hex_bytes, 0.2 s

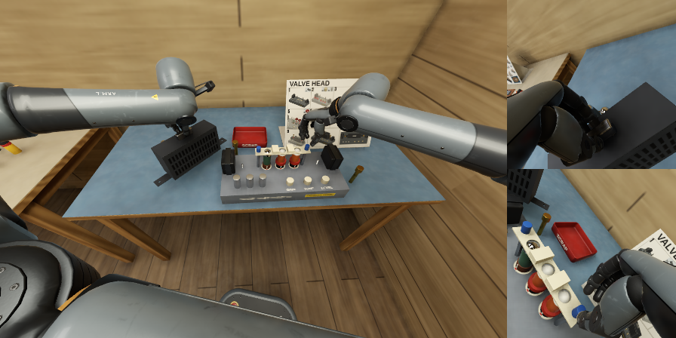R 192 370 461, 1 100 1, -48 0 88, 23, tips 17 27 123, 25 67 125, 6 67 124, -13 40 67. L -238 347 477, 1 100 1, 75 0 -66, 9, tips 16 -35 123, 25 -61 124, 6 -61 125, -13 -42 57. Camera 1357, 0 75 66, 100 0 0

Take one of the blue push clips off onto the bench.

801800800800800800C078008008008008008008008008008008008007FD8019AB800800800FFF800800800800800800800800800800800800
